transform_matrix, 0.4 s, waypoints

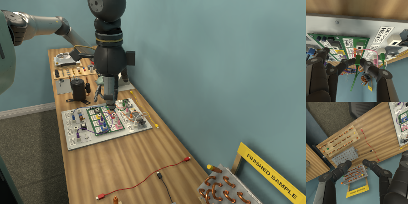R 538 -144 523, 0 0 -100, 0 100 0, 27, tips 0 -23 145, 23 103 129, 0 21 147, -23 103 129. L 360 587 88, 26 -61 -75, 91 40 -1, 6, tips 0 15 143, 23 -75 146, 0 -9 144, -23 -74 147. Base. Camera 624 -605 807, 4 85 -53, 100 -1 5
right matrix: -1.000 0.001 -0.003 0.538 0.001 1.000 -0.003 -0.144 0.003 -0.003 -1.000 0.523; gripper: 0.027; thumb: 0.000 -0.023 0.145; index: 0.023 0.103 0.129; middle: 0.000 0.021 0.147; ring: -0.023 0.103 0.129
left matrix: -0.308 0.915 0.261 0.360 0.684 0.404 -0.607 0.587 -0.661 -0.008 -0.750 0.088; gripper: 0.006; thumb: 0.000 0.015 0.143; index: 0.023 -0.075 0.146; middle: 0.000 -0.009 0.144; ring: -0.023 -0.074 0.147
base: 0.000 0.000 0.000

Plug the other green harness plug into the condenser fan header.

right matrix: -1.000 -0.001 0.001 0.538 -0.001 1.000 -0.003 -0.144 -0.001 -0.003 -1.000 0.523; thumb: 0.000 -0.023 0.144; index: 0.023 0.102 0.129; ring: -0.023 0.102 0.129
left matrix: -0.311 0.914 0.262 0.360 0.684 0.407 -0.605 0.587 -0.660 -0.009 -0.751 0.086; gripper: 0.000; thumb: 0.000 -0.003 0.135; index: 0.023 -0.077 0.145; middle: 0.000 0.017 0.129; ring: -0.023 -0.077 0.145
